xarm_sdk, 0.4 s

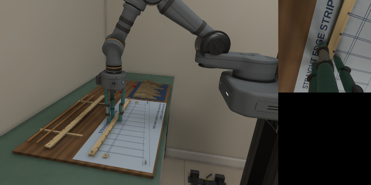R 574 52 830, 0 0 -100, -50 -87 0, 40. Base. Camera 331 786 1224, 18 -92 -34, -98 -20 4
arm.set_servo_cartesian([574.3, 51.6, 830.3, -179.9, 0.1, -30.0])
arm.set_gripper_position(263)
base.move(0.0, 0.0, 0.0)

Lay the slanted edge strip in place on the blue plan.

arm.set_servo_cartesian([616.4, 55.0, 857.6, -179.8, 0.1, -30.0])
arm.set_gripper_position(329)
